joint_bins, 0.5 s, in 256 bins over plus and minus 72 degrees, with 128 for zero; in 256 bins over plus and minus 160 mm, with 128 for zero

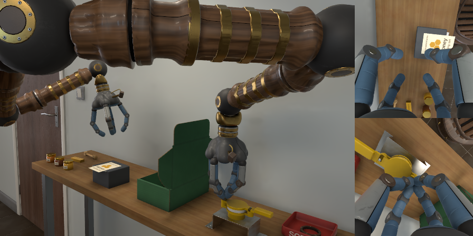R joints 31 92 -108 108 86 -72 -22, 619 -69 963, 0 0 -100, -15 99 0, 3, tips 0 -12 176, 13 -1 177, 0 11 176, -13 1 177. L joints -82 -59 107 121 80 -107 84, 480 522 1066, 15 -23 -96, -42 -90 15, 69, tips 0 44 179, 44 0 178, 0 -44 178, -44 0 179. Torso joints 398. Base. Camera 26 -686 1317, 55 82 -15, 84 -55 3

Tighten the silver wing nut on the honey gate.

129 126 130 128 127 126 220 0 128 131 127 124 128 125 128 124 125 133 128 125 128 128 128 128 128 128 128 90 128 128 128 128 128 128 128 128 128 128 128 128 128 128 128 128
